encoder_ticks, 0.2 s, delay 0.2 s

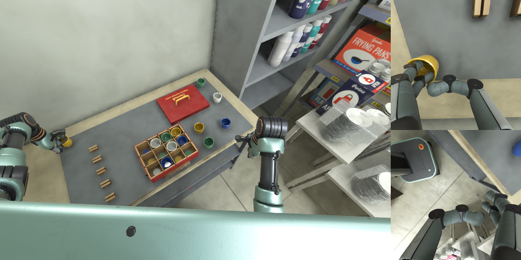R joints -2 -7 118 -7 -112 6, 402 -213 999, 6 0 -100, 98 -17 6, 18, tips 0 26 101, 12 65 146, -12 59 147. L joints 23 47 40 44 -76 -5, 419 662 917, 0 0 -100, -86 -51 0, 17, tips 0 -26 99, 12 -69 147, -12 -51 146. Torso joints 892. Base. Camera 122 5 1639, 52 2 -85, 4 -100 0
2024,1973,3393,1970,772,2119,18,0,26,101,12,65,146,-12,59,147,2306,2579,2499,2549,1184,1993,17,0,-26,99,12,-69,147,-12,-51,146,892,0,0,2048

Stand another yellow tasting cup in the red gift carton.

2024,1974,3393,1971,771,2120,19,0,25,99,12,65,146,-12,60,146,2184,2650,2735,2639,1100,2128,17,0,-27,100,12,-77,144,-12,-44,147,892,0,0,2048
